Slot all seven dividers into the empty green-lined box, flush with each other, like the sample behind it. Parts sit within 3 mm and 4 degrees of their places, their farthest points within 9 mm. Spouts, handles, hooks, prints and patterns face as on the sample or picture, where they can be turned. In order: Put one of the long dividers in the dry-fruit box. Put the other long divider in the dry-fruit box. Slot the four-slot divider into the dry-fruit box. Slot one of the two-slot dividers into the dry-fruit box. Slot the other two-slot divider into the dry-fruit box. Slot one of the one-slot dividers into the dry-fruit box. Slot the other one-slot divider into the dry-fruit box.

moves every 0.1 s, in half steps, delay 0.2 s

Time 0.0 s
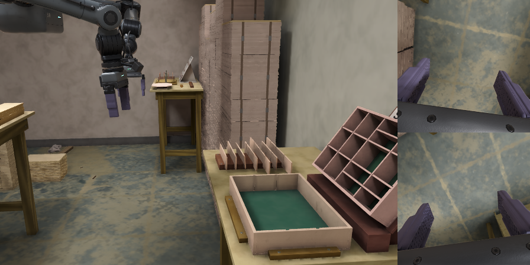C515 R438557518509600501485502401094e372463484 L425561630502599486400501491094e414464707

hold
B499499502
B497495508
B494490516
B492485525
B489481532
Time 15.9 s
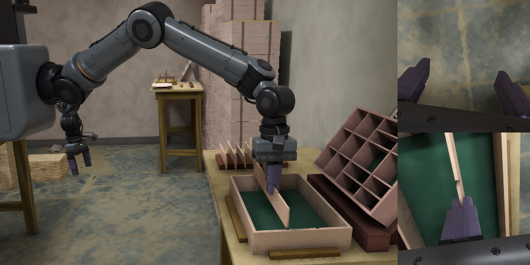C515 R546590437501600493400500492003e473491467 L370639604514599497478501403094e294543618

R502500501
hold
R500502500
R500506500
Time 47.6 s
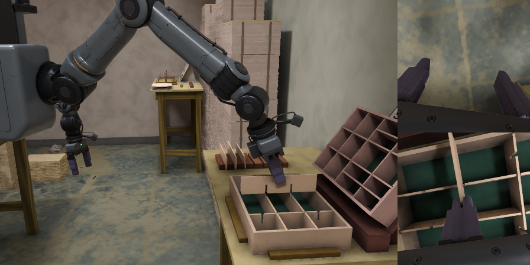C515 R553589452536593503508500400003e466480470 L371639604514599497478501403094e294543618

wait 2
R500500500
R501502498
R501506498500502500500
R500510500
R499512502
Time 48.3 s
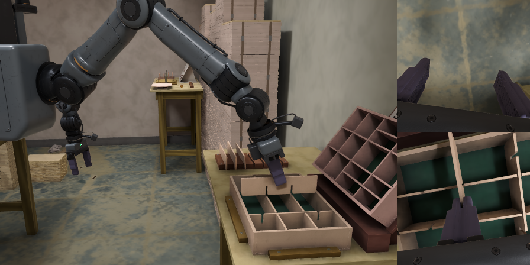C515 R554590452536593503507500400003e467481470 L371639604514599497478501403094e294543618

R500512500
R500512500
R500512500
R500514500
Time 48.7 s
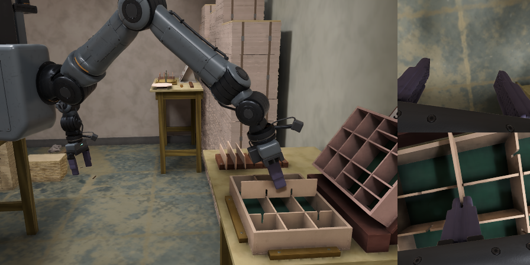C515 R554592452536593503507500400003e468482470 L371639604514599497478501403094e294543618

R499514502
R499514502
R499514502
R499514502
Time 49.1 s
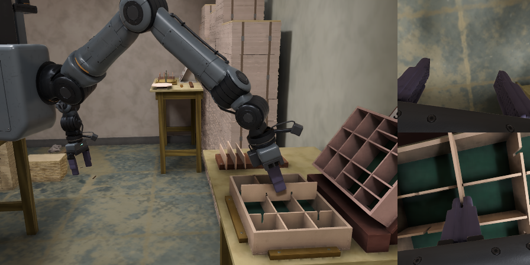C515 R554595452536593503507500400003e468483469 L371639604514599497478501403094e294543618

R499514502
R499514502
R499514502
R500514500
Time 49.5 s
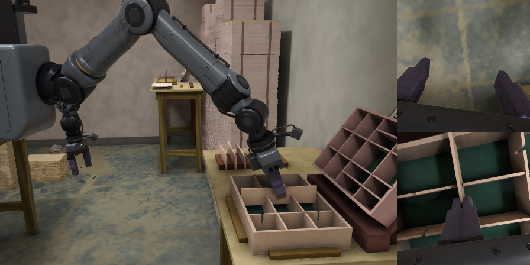C515 R554597452536593502507500400003e469484469 L371639604514599497478501403094e294543618

R500514500
R500514500
R499516502
R499516502500498500500
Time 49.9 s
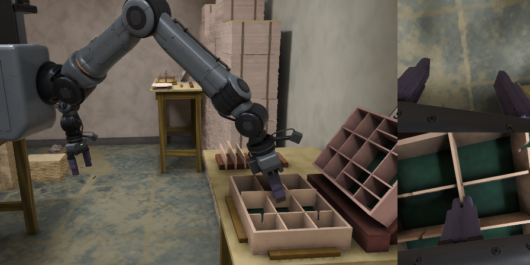C515 R554599452536593503507500400003e470486469 L371639604514599497478501403094e294543618

R500514500
R500514500
R500514500
R499512502
